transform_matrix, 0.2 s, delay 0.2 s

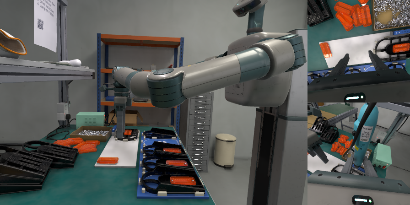R 685 -169 177, 76 28 -58, 35 -94 0, 36. L 643 42 76, 0 0 -100, 1 -100 0, 79. Base. Camera 531 885 328, -4 -99 -13, -100 3 4
right matrix: 0.545 0.348 0.763 0.685 0.204 -0.937 0.282 -0.169 0.813 0.002 -0.582 0.177; gripper: 0.036
left matrix: 1.000 0.010 -0.002 0.643 0.010 -1.000 0.003 0.042 -0.002 -0.003 -1.000 0.076; gripper: 0.079
base: 0.000 0.000 0.000

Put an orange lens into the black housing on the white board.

right matrix: 0.541 0.350 0.764 0.631 0.204 -0.937 0.285 -0.132 0.816 0.002 -0.579 0.166; gripper: 0.026
left matrix: 1.000 0.010 -0.001 0.642 0.010 -1.000 0.002 0.042 -0.001 -0.002 -1.000 0.076
